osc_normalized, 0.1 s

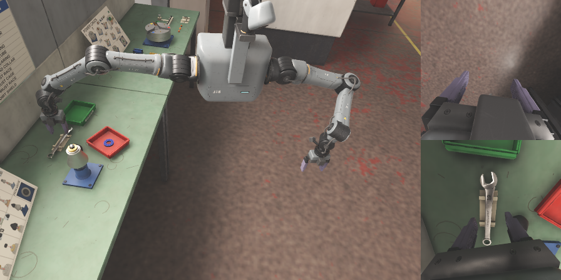R 72 -858 984, 0 0 -100, -3 100 0, 60. L 298 444 917, 0 0 -100, 0 -100 0, 94. Base. Camera 1147 -259 2043, -68 12 -72, 9 99 8

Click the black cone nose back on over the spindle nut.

[0.017, 0.022, -0.003, 0.005, 0.005, 0.196, -0.66, 0.000, 0.000, 0.000, 0.000, 0.000, 0.000, -1.00, 0.000, 0.000, 0.000]
